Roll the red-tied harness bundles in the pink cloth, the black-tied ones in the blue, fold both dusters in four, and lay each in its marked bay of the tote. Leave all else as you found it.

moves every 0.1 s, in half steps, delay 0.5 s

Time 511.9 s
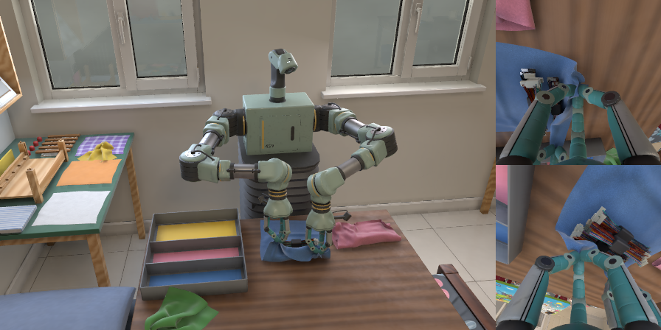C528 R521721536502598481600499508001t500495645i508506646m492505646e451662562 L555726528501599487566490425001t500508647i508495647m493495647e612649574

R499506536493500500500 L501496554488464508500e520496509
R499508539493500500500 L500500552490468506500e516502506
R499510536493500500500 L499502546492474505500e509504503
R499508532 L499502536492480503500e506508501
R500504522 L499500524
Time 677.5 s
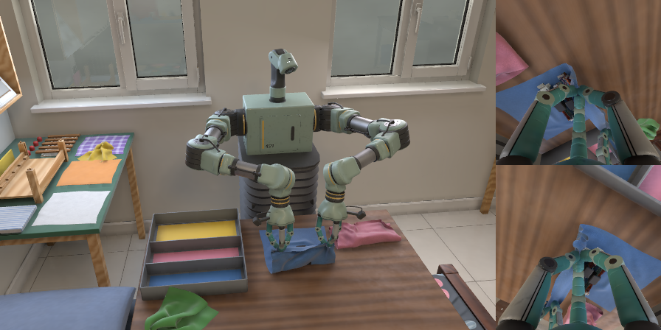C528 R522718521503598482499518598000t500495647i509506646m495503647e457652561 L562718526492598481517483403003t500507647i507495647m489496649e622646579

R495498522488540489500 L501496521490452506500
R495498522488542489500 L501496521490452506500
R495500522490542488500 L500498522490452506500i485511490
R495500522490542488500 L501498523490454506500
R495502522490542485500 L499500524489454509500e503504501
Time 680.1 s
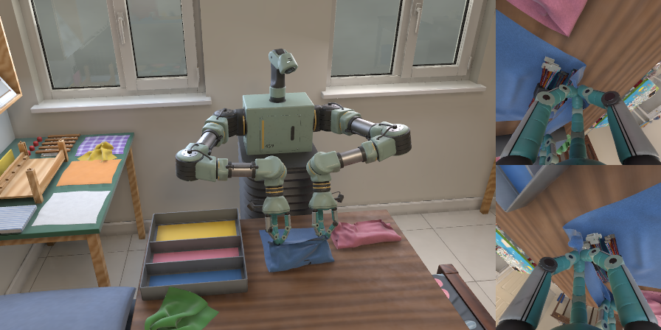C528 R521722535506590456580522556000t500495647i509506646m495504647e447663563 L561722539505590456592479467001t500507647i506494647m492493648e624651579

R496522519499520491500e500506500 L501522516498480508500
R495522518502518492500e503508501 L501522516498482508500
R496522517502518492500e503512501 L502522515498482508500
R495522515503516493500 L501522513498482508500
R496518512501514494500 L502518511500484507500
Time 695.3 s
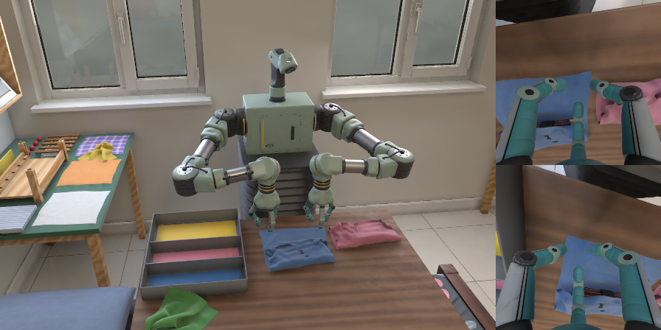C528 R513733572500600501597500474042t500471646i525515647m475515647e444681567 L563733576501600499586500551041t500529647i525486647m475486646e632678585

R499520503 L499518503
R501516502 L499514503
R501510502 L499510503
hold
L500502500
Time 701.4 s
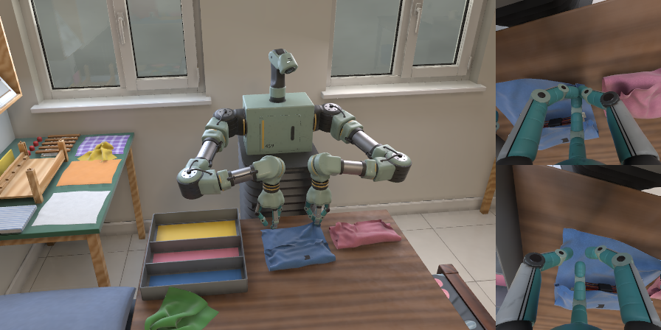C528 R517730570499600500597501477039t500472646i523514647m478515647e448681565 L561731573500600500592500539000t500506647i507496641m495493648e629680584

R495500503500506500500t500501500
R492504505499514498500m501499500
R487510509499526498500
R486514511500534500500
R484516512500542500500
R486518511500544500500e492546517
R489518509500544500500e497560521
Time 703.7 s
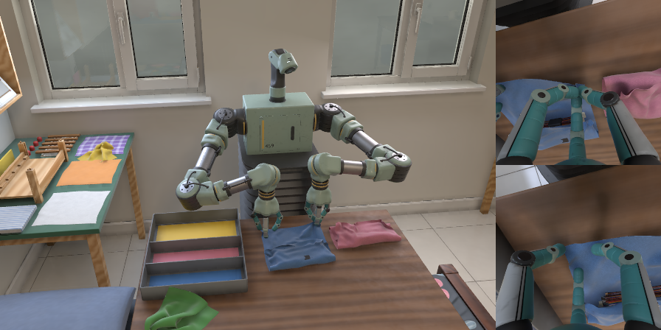C528 R513739572500600500580500440044t500470646i526515647m475515647e445697572 L561731574500600500592500539000t500506647i507496641m495493648e629680584

Rt500504500i496498500m505498500
Rt500504500i496498500m504497500
Rt500504500i496498500m504497500
Rt500504500i496498500m504497500
Rt500504500i496498500m505497500
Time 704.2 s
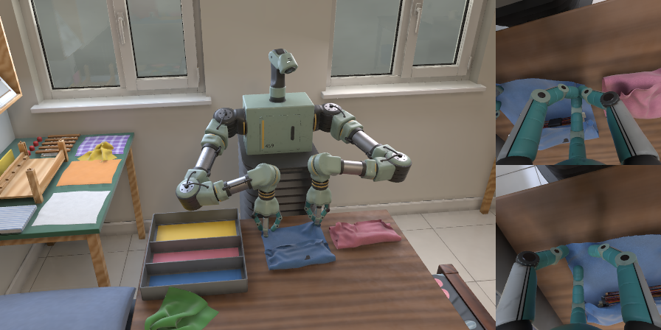C528 R513739572500600500580500440030t500477646i520512646m480512647e445697572 L561731574500600500592500539000t500506647i507496641m495493648e629680584

Rt500504500i496498500m505497500
Rt500504501i496497500m505497500
Rt500504501i496497500m505497500
Rt500505500i496497500m505497500
Rt500506500i495497500m505497500
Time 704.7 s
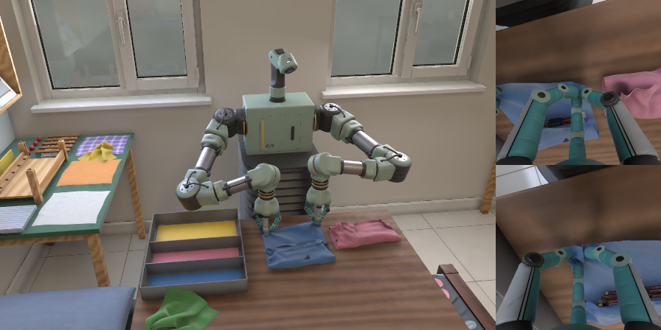C528 R513739572500600500580500440018t500483646i515509647m486509647e445697572 L561731574500600500592500539000t500506647i507496641m495493648e629680584

Rt500507499i495497499m506496499
Rt500506499i499499499m506496499
R499502503t500507499m502498499
Rt500506497i493495497m507495496
Rt500515491i481488489m519489487
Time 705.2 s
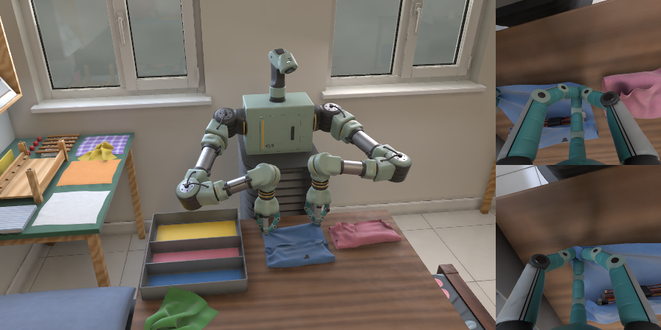C528 R513739572500600500580500440007t500488647i511507647m491505648e445697572 L561731574500600500592500539000t500506647i507496641m495493648e629680584

Rt500523484i472482478m529482476
Rt500526483i470481475m531481473
Rt500525483i470482475
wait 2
R501498502500496500500
R503494501500492500500
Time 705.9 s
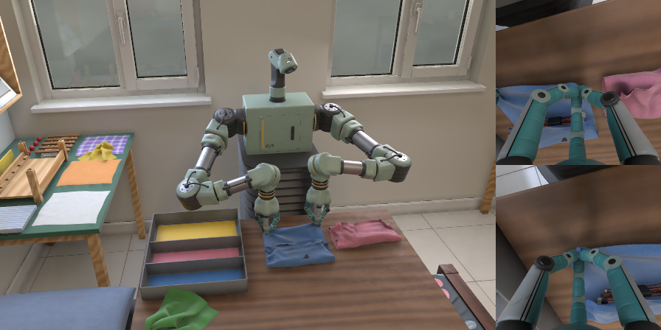C528 R513739572500600500580500440001t500492647i508506646m494504647e445697572 L560731574500600500592500539000t500506647i507496641m495493648e629680584

R506488498500486500500
R509480496500482500500
R510474494500478500500
R510470494500476500500
R511470495500476500500
R511472495500478500500
R509476496500480500500
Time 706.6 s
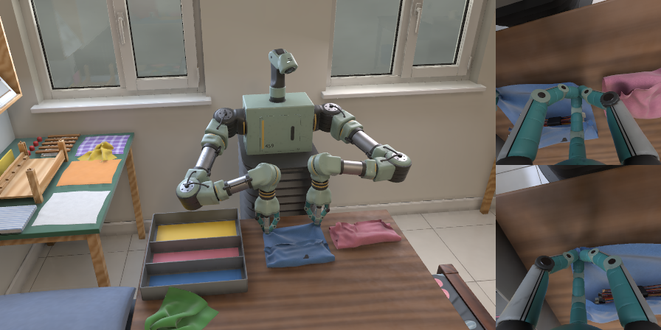C528 R514738572500600500583500445001t500492647i508506646m494504647e446696571 L560731573500600500592500539000t500506647i507496641m495493648e629680584

R507482496498484501500
R503486498
R503492501
hold
hold
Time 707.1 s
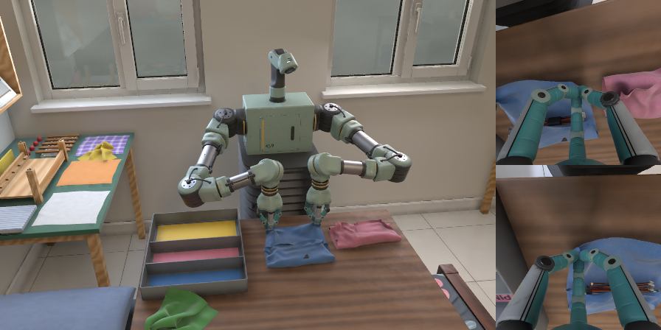C528 R516733570500600500591500458001t500492647i508506646m494504647e448691568 L561731573500600500592500539000t500506647i507496641m495493648e629680584

hold
R499492498500494500500 L500492500500506500500
R498486494500488500500 L502488496500512500500
R499476487500478500500 L503480491500520500500
R498470482500472500500 L505474485500528500500
R498468478500466500500 L505470482500532500500
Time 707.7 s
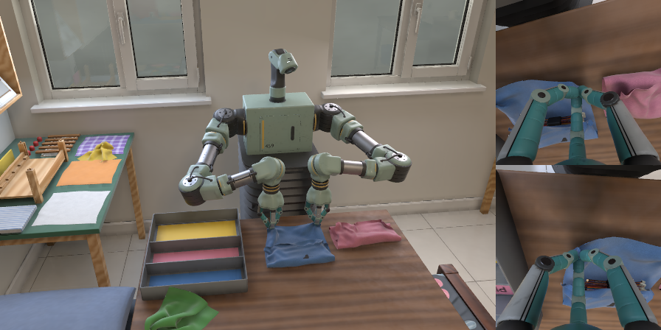C528 R517732570500600500593500462001t500492647i508506646m494504647e449689567 L561731574500600500592500539000t500506647i507496641m495493648e629680584

R498466475500462500500 L506470480500534500500
R499468472500462500500 L507472477500536500500
R501468471500462500500 L505472475500536500500
R499470469500462500500 L504474473499536498500
R499472469500462500500 L504474473499534498500
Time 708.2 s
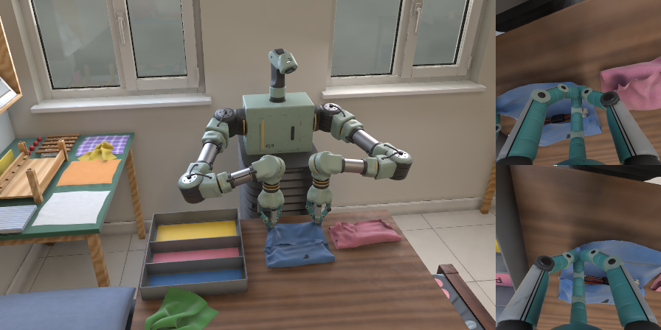C528 R516728567500600500597500475001t500492647i508506646m494504647e449685566 L561728571500600500596500527000t500506647i507496641m495493648e630676583

R498474468500462500500 L505476471500534500500
R500476467500464500500 L505476471500534500500
R501478464500464500500 L506476468498536501500
R502480463500464500500 L504478466498536501500
R501482461499462498500 L503482465498534501500
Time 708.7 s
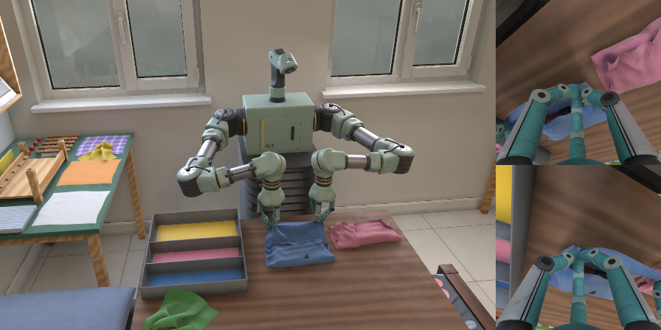C528 R516722560500600500600500503001t500492647i508506646m494504647e448677564 L562722566500600500600500501000t500506647i507496641m495493648e630669582

R502486463499462498500 L506486465500534500500
R501488461499462498500 L503488465500532500500
R501490461500462500500 L503490465499532498500
R503492460500462500500 L503492465499532498500
R504494462500464500500 L506494465499530498500
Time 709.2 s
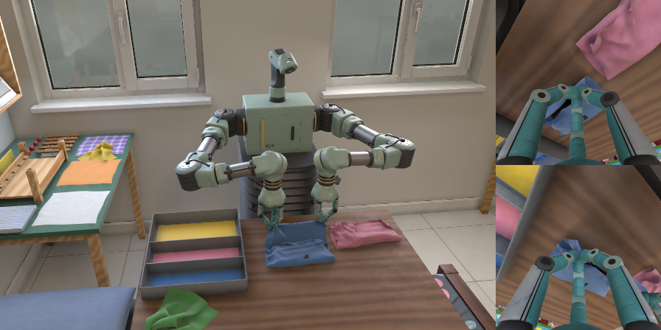C528 R517718553500600500596500527001t500492647i508506646m494504647e448671563 L563719559500600500597500478000t500505647i507496641m495493648e630664582

R503494467500468500500 L504494469500526500500
R503496475498474501500 L504496476500522500500
R502496485
hold
hold
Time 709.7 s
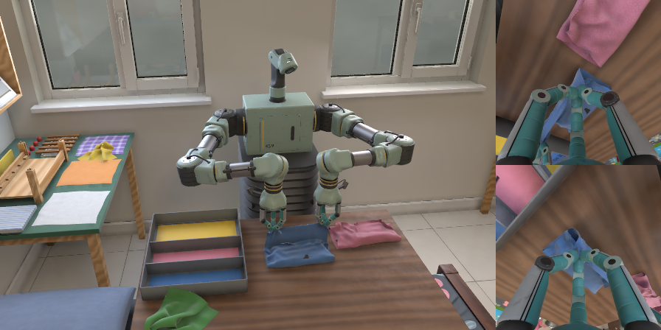C528 R517717545500600501586500550001t500492647i508506646m494504647e450667563 L564717552500600500590500457000t500505647i506496641m494493648e628660581

hold
hold
R500498496499498498500 L500498496500502500500
R501500490500496500500 L501500490500504500500
R500502481500494500500 L501502480500506500500
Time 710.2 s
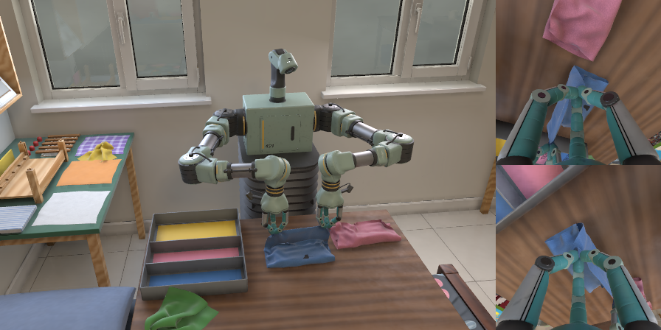C528 R518717542500600500581500558001t500492647i508506646m494504647e451665562 L565717549500600500587500451000t500505647i506496641m494494648e628659581

R503504475500492500500 L502504473500508500500
R503506472500490500500 L503506467498510501500
R504508469500490500500 L503508467498510501500
R504510469500488500500 L504510469500512500500
R504510469500488500500 L504512469500510500500
R502512470500488500500 L504512469500512500500
R502514470499488498500 L503514472499512498500
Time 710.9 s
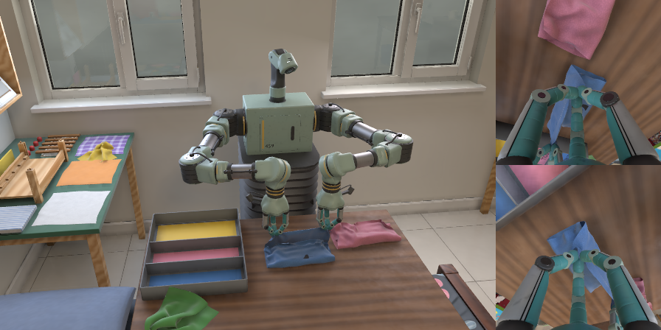C528 R518718539500600500580500561001t500492647i508506646m494504647e452665562 L565718546500600500585500448000t500505647i506496641m494494648e626659580

R503518472497488499500 L503516472499512498500m518513488
R503520472497488499500 L503520475499512498500
R503522475498488501500 L503522475498512501500
R503522475500488500500 L504524476498512501500
R502524477500490500500 L504524476500510500500
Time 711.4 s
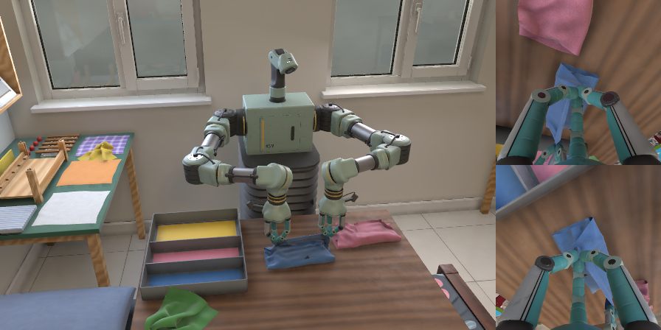C528 R519720533500600501575500566001t500492647i508506646m494504647e455665561 L566721539500600500581500442000t500505647i506496641m494494648e624660579

R502524477500490500500 L503524479500510500500
R501526480500492500500 L501524480500508500500
R501526483500492500500 L503526482500508500500
R500524486 L503524486
R501520490498494501500 L501520490497506499500
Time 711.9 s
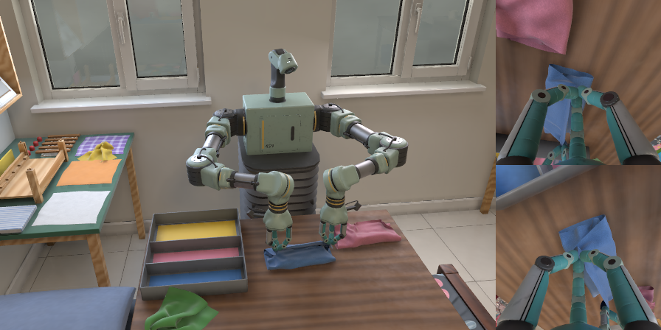C528 R520725527500600500569500573001t500492647i507506646m494504647e458667561 L567726533500600500576500435000t500505647i506496641m494494648e622662577

L500512496
R499504498
L501500502500500500500
hold
hold
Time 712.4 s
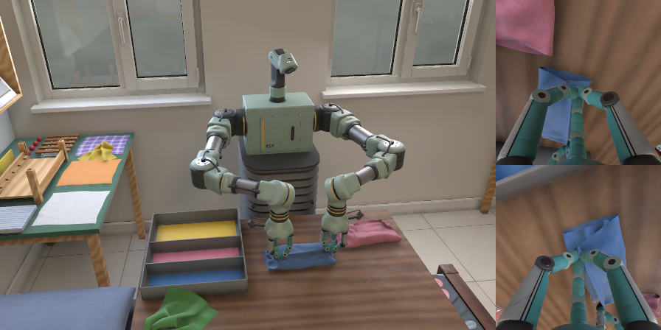C528 R520730523500600501565499576001t500492647i507507646m494504647e461669560 L567730530500600501573501431000t500505647i506496641m494494648e619665576

hold
R499500498 L500498500
R500502496 L501502497
R499506491 L502506492
R500510488 L502510489
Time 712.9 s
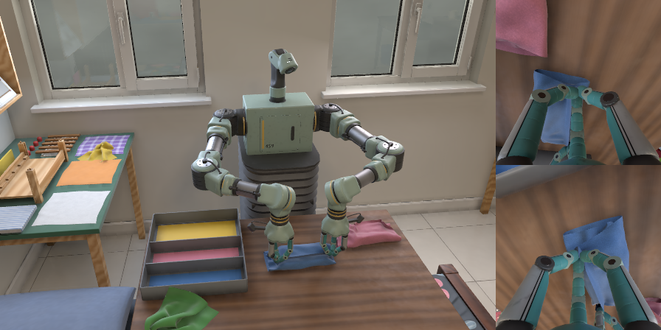C528 R520731523499600500564500577001t500492647i507507646m494504647e461670560 L567732529500600500572500431000t500505647i506496641m494494648e619665576

R500510488 L502510489
R499508491 L502508492
R498504494
L502502499
hold
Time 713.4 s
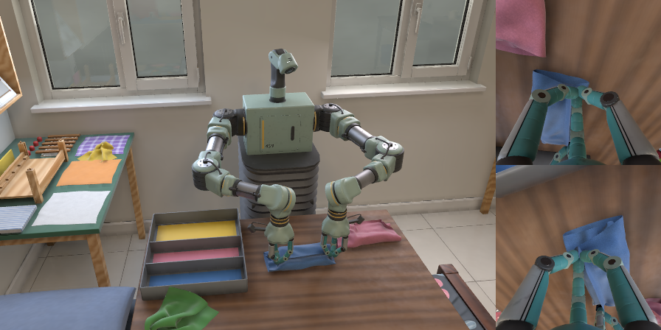C528 R520733521500600500564500577001t500492647i507507646m494504647e462670560 L567733528500600500572500431000t500505647i506496641m494494648e619666576

hold
hold
Rt500524484i472481476 L501498502m517513488
R497498499t500516489i480486484m521488482 L502498499t500494496i501499501m510509492
R498498497t500498496i498496495m502499494 L503496498t500507499i508495504m497501497
R497498495t500486500i511504500m488507499 L504496495t500513500i513493506m487496499
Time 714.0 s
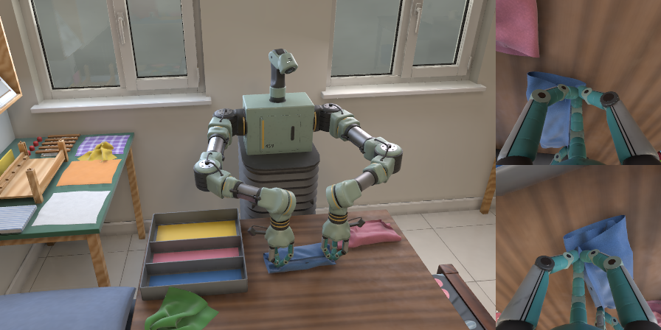C528 R520734520500600500564500577001t500492647i507507646m494504647e463671560 L567734527500600500572500431000t500505647i506496641m494494648e618667576

R496496493t500484501i513505501m486508500 L504496495t500517500i513493505m485495500
R497496495t500486502i515507503m485509502 L504494495i508496502m488494501
R497494495t500495500i507504501m493504501 L504494495t500506500
R497496495i502501500m497502501 L504494495
R497496495t500501500i499500500 L504496495
R498496497
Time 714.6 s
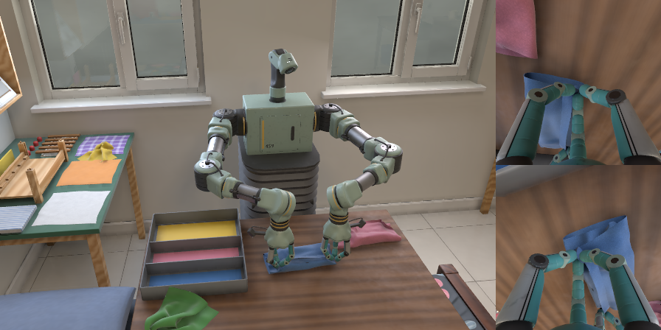C528 R520734518499600500564500577023t500479646i516509646m484509646e463671560 L568734526500600500572500431024t500519647i518490646m483491646e618667576

R499496498m501500500
hold
hold
hold
hold
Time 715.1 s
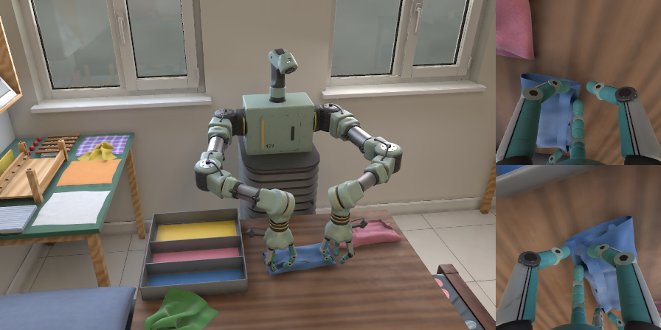C528 R519733517499600500564500577031t500477646i520512647m479512647e464670560 L569734524500600500572500431030t500523647i520489646m480489646e617666576

hold
R499492498 L502492499
R497484495 L504484495
R494474490 L508472490
R491464489 L509464492
R490458492 L510456494
R489454498 L509454499
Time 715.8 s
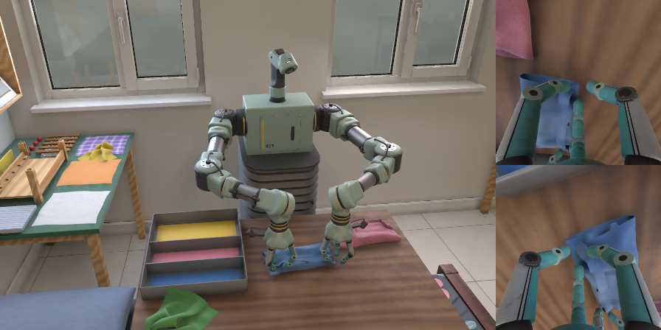C528 R519733517499600500564500577030t500477646i520512647m480512646e464670560 L569733524500600500572500431030t500523647i520489646m480489646e617666576

R490450499 L508452502
R492452503 L507450503
R494456502 L505456504
R495464503 L504464502
R497476502 L502476503
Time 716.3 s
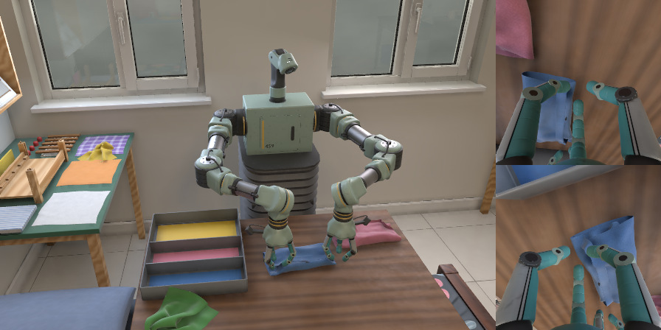C528 R518726515499600500564500577030t500477646i520512647m480512646e464666560 L571727523500600500572500431030t500523647i520489646m480489646e618662576

hold
hold
hold
hold
R488492515t500493500i506504500m494503500 L493496500500498500500t500505500i504497500m496497500
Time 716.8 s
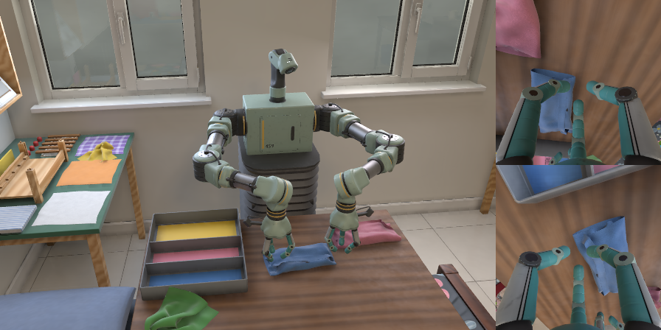C528 R517720515499600500564500577030t500477646i520512647m480512646e463661560 L572720523500600500572500431030t500523647i520489646m480489646e618657576

R477486527 L485494498500494500500
R458478549m494503500 L472490494500488500500
R444470564e420500516 L461486492500484500500
R432466575i501500500e406498524 L455484489500480500500
R428462580e402496529 L452484488500478500500
R426464581502500499500e407488533 L454484487500478500500
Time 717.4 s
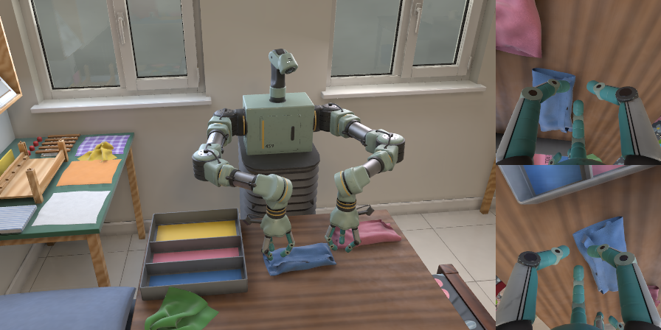C528 R516719516499600500564500577039t500472647i524514647m477514646e461661560 L571719522500600500573500431036t500526647i523487646m478487646e618657576

R427462582e413484534 L455484489500478500500
R428462584 L455484489499478498500
R428460584 L455484489500478500500
R429460581 L454482487498478501500
R430464580 L455486489498480501500
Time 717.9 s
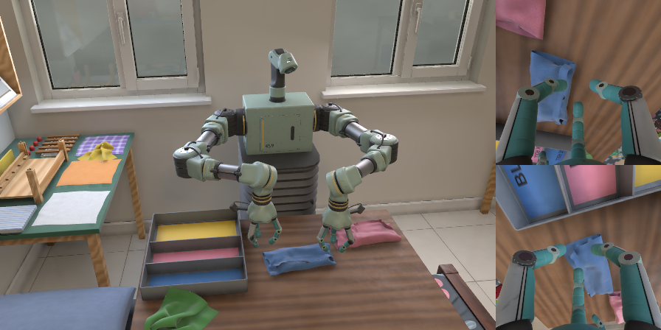C528 R504713529500600499564501577044t500470647i526515647m474515647e443659565 L563717520500600500581500441040t500528647i524486646m476486646e610656573

R440468569 L461488492500482500500
R453474556 L471488492500486500500
R471484536 L483492496500490500500
hold
hold
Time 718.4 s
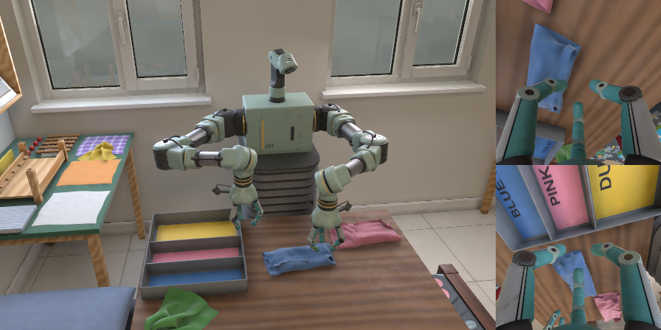C528 R488705546500600500564500577045t500470647i526515647m474515647e426656573 L553714517500600500589500454040t500528647i524486646m476486646e601655571

R502496503
R502496503
hold
hold
hold
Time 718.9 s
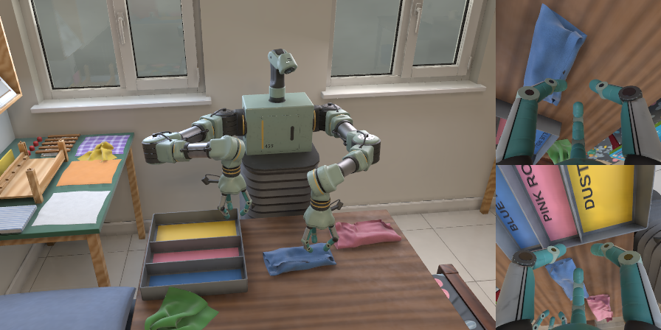C528 R483703551500600500564500577045t500470647i526515647m474515647e419655578 L550713516500600500591500460040t500528647i524486646m476486646e596655570

R504496502 L502496503
hold
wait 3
L505498504 B500499499
L515498505 B500498497
L525498505500498500500 B500496494
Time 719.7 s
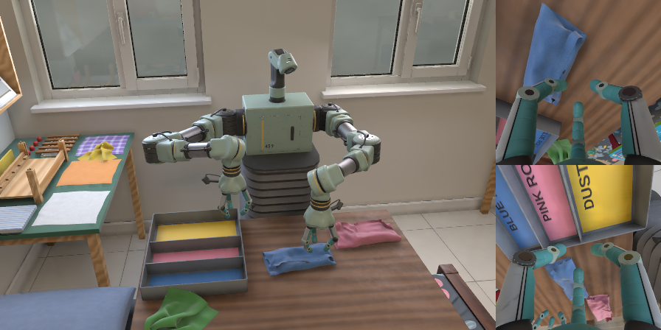C528 R483703551500600500564500577045t500470647i526515647m474515647e419654578 L550713516500600500591500460040t500528647i524486646m476486646e596655570

L538498507500496500500 B499494490
L550498508500494500500 B499492487
L563496509500492500500 B499490484
L574496512500490500500 B499488482
L584498513500490500500 B499487479
R499498503 L592498514500488500500 B499486478
L600496515500488500500 B498485476
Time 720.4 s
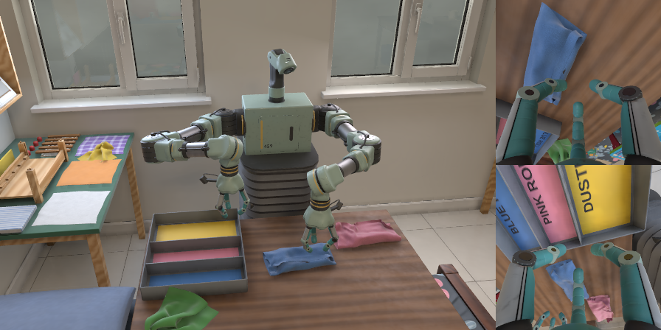C528 R480703552500600500566500575045t500470647i526515647m474515647e415654581 L550713516500600500591500459040t500528647i524486646m476486646e596655569

L604496514500488500500 B498484476
L604496514500488500500 B498484475
L604496514500488500500 B499484475
L603500512500488500500 B498485476
L597498511500488500500 B499486477
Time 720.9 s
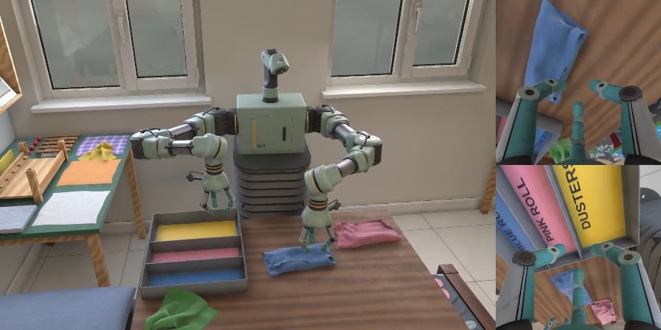C528 R466703556500600500571500571045t500470647i526515647m474515647e403654589 L548713516500600500591500459040t500528647i524486646m476486646e597655567

L591498513500490500500 B499487479
L583496511500490500500 B499488481
L570498510502492499500 B499490484
L560498509500492500500 B499492487
L548498508 B499494490
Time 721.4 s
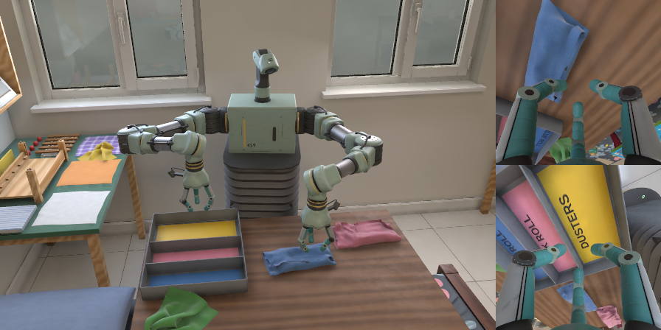C528 R447703562500600500577500564045t500470647i526515647m474515647e389654600 L548713516500600500591500458040t500528647i524486646m476486646e598655567

L535500506500496500500 B499495494
L524498504
L522498505 B501499498
L527498504500496500500 B501498496
L534498509 B501496492
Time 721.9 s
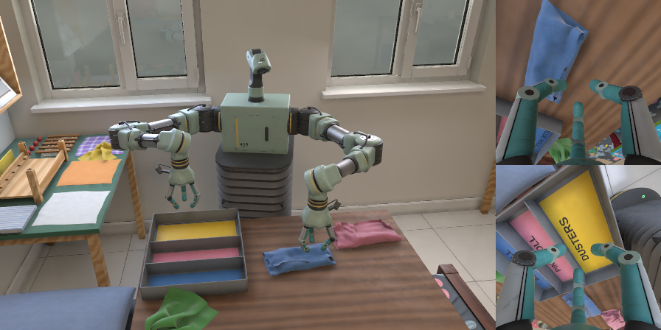C528 R438703567500600500580500560045t500470647i526515647m474515647e381654607 L548713516500600500591500459040t500528647i524486646m476486646e598655567

L544498512500494500500 B501493489
L552494519499494498500 B502492486
L565496520499492498500 B503490483
L577496520500490500500 B503488481
L588498522500490500500 B504487479
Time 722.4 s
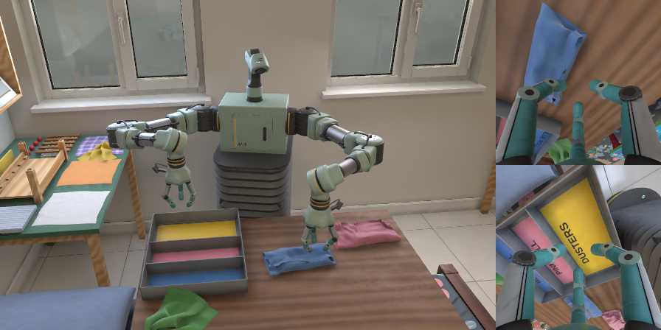C528 R435703568500600500581500559045t500470647i526515647m474515647e379654609 L550713516500600500591500459040t500528647i524486646m476486646e598655568

L594498525500488500500 B504486477
L599496529500488500500 B504486475
L604498529502488499500 B503485475
L604496529500488500500 B504485475
L604496529500488500500 B504485476
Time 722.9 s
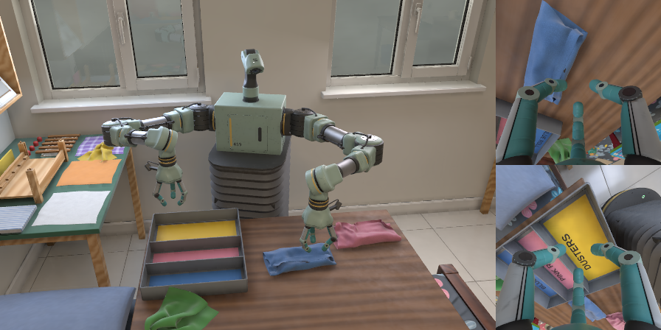C528 R425703571500600500584500554045t500470647i526515647m474515647e370654616 L549713516500600500591500459040t500528647i524486646m476486646e597655567

L600496526500488500500 B504486476
L596498524500488500500 B503487478
L589498524500488500500 B503488479
L582498521500490500500 B503489482
L570498520502492499500 B503491485
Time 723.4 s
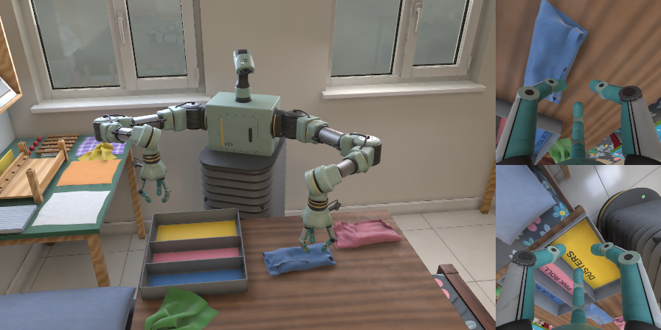C528 R408703579500600500589500546045t500470647i526515647m474515647e359654627 L548713515500600500591500458040t500528647i524486646m476486646e596655568

L557498515502494499500 B502493488
L544498512 B501494491
L531496508500496500500 B501496494
L519496507
L513496506 B501499497
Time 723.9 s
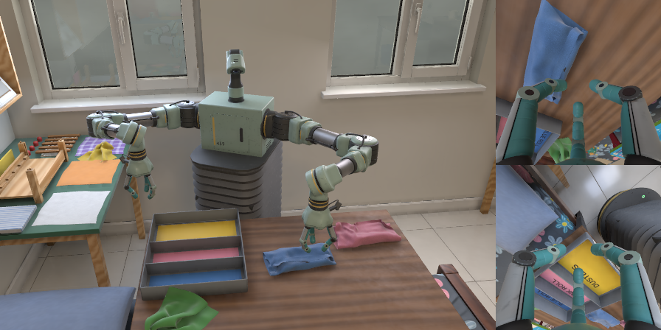C528 R397703585500600500591500540045t500470647i526515647m474515647e350654637 L549713516499600500591500459040t500528647i524486646m476486646e594656570

L518498510500498500500 B501498495
L529498515499496498500 B503496492
L539496520499494498500 B504495489
L554496525499492498500 B506493486
L566496529500492500500 B507492483
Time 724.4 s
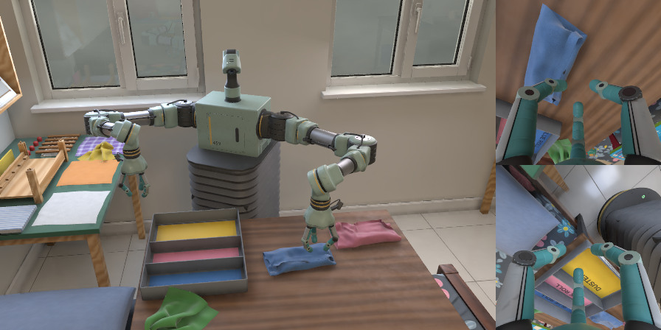C528 R393703587500600500592500539045t500470647i526515647m474515647e348654640 L551713516500600500591500459040t500528647i524486646m476486646e594657572

L578496533500490500500 B508490480
L586496538500490500500 B508489478
L592496541500488500500 B509489477
L597496544500488500500 B509488476
L601498542500488500500 B509488475
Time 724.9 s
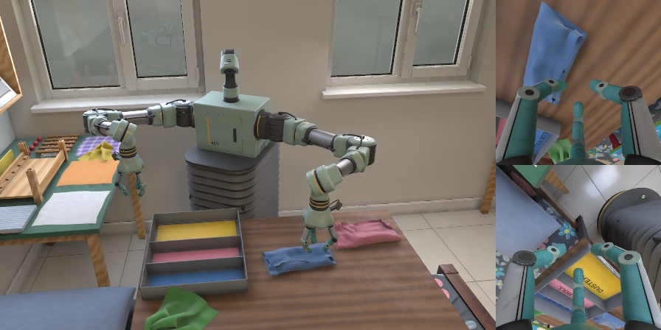C528 R387703589500600500594500535045t500470647i526515647m474515647e344654644 L549713515500600500591500459040t500528647i524486646m476486646e592657572

L602498544500488500500 B509488475
L599496543500488500500 B509489476
L598496542500488500500 B509488476
L594496539500488500500 B509489478
L586496538499490498500 B508490480
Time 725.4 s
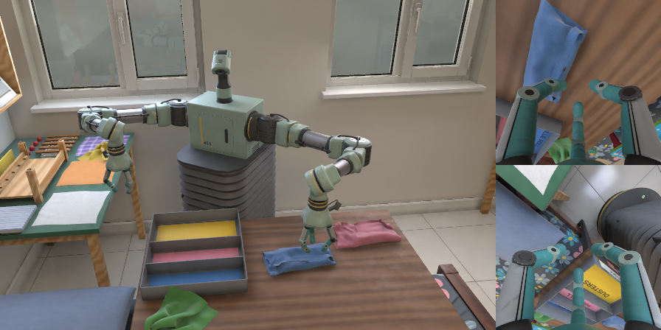C528 R375703595500600500596500528045t500470647i526515647m474515647e335654654 L548713515500600500591500459040t500528647i524486646m476486646e588660573

L576498534501490497500 B507492482
L568498528502492499500 B506492484
L556496524500494500500 B505494487
L542498518500494500500 B503496491
L527496513 B502498495
